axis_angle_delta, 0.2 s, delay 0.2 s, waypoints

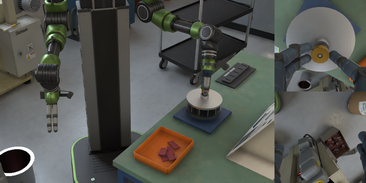R 397 -282 73, 27 -5 -96, 96 -9 27, 126, tips 0 -75 146, 12 74 147, -12 74 147. L 403 361 146, -1 0 -100, 94 -35 -1, 30, tips 0 24 145, 12 -23 146, -12 -23 146. Base. Camera 1739 -213 1084, -82 17 -55, 20 98 0

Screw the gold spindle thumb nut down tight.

right position: 0.0 0.1 0.0; rotation: -0.20 0.55 0.81 0.4; index: 0.0 0.0 0.0; middle: 0.0 0.0 0.0
left position: 0.1 0.0 0.0; rotation: 0.02 -0.04 1.00 12.4; gripper: 2.2; thumb: 0.0 -0.8 -0.2; index: 0.0 0.7 -0.1; middle: 0.0 0.6 -0.1
base: 0.0 0.0 0.0
